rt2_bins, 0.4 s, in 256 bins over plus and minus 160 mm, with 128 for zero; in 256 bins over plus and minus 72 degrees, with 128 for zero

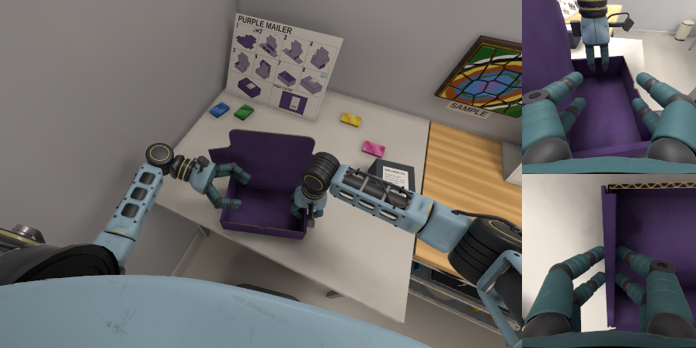R 404 -51 867, 0 -1 -100, -9 100 -1, 8, tips 19 -10 131, 19 14 131, -19 13 131, -19 -11 131. L 378 138 961, -3 -95 -31, -100 4 -1, 62, tips 19 40 131, 19 -38 131, -19 -39 132, -19 39 132. Base. Head 13 59. Camera 119 17 1515, 50 12 -86, 23 -97 0

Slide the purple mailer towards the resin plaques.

0 157 115 129 128 128 118 255 128 146 115 128 102 107 128 102 107 128 153 107 126 148 131 131 128 123 113 128 128 128 128 128 128 128 128 128 128 128 128 128 128 128 128 128
